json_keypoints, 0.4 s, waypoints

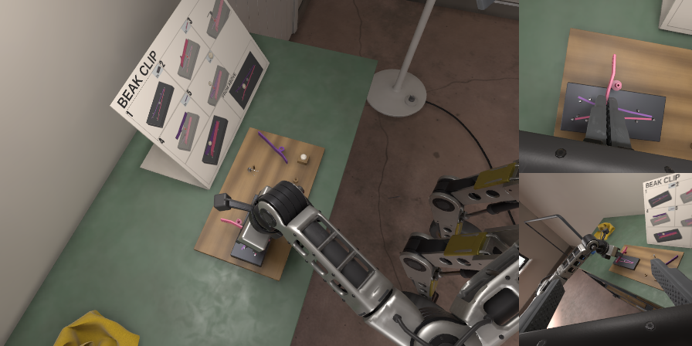R 361 66 418, 36 85 -39, 79 -50 -35, 110. L 506 454 65, 37 7 -93, 16 -99 -1, 2. Camera 305 629 797, 31 -36 -88, -83 -55 -6
{"right": {"points": [318.0, -35.3, 464.5, 310.0, 98.9, 441.1, 412.9, 34.0, 395.2]}, "left": {"points": [461.7, 446.0, 175.7, 507.9, 443.4, 64.4, 504.3, 465.0, 64.6]}}

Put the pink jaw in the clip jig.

{"right": {"points": [318.1, -35.3, 464.5, 310.2, 98.9, 441.0, 413.1, 33.9, 395.2]}, "left": {"points": [467.7, 397.2, 175.6, 501.8, 427.9, 64.3, 485.5, 439.3, 64.2]}}
